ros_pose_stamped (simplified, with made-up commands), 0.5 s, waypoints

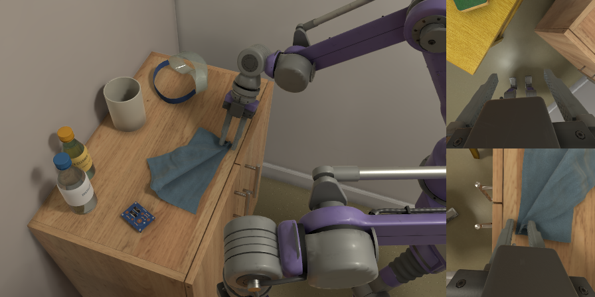R 396 -498 821, 36 21 -91, 69 -72 10, 24. L 565 -46 975, 0 0 -100, 0 -100 0, 80. Camera 680 132 1686, -24 -56 -79, -92 38 1
right_pose: {position: {x: 0.3957, y: -0.4982, z: 0.8213}, orientation: {x: -0.902, y: -0.375, z: -0.212, w: 0.030}}
right_gripper: {position: 0.0238}
left_pose: {position: {x: 0.5647, y: -0.0457, z: 0.9746}, orientation: {x: 1.000, y: 0.000, z: 0.000, w: 0.000}}
left_gripper: {position: 0.0800}

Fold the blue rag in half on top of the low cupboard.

right_pose: {position: {x: 0.4113, y: -0.5012, z: 0.8617}, orientation: {x: -0.911, y: -0.355, z: -0.207, w: 0.032}}
